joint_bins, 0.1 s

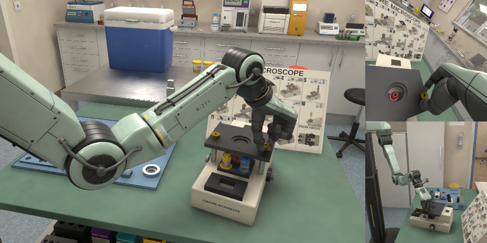R joints 62 32 86 -2 -80 2, 420 -607 170, 1 -1 -100, 43 -90 2, 8, tips 14 36 149, 24 74 150, 8 54 84, -14 50 75. Torso joints 743. Camera -233 -367 561, 89 -2 -45, -1 -100 3

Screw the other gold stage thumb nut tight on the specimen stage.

128 128 128 128 128 128 0 126 122 130 127 133 130 128 128 128 128 128 128 128
